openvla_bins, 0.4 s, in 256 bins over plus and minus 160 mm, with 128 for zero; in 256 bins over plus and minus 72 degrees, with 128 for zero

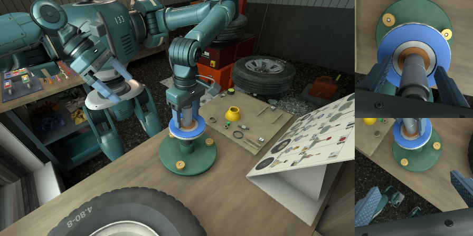R -159 -91 476, 59 62 52, -5 67 -74, 110. L 31 0 531, 6 75 66, -74 47 -47, 68. Base. Camera 526, -6 -75 -66

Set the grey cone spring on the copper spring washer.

128 128 128 128 128 128 255 130 85 92 128 127 127 158 128 128 128
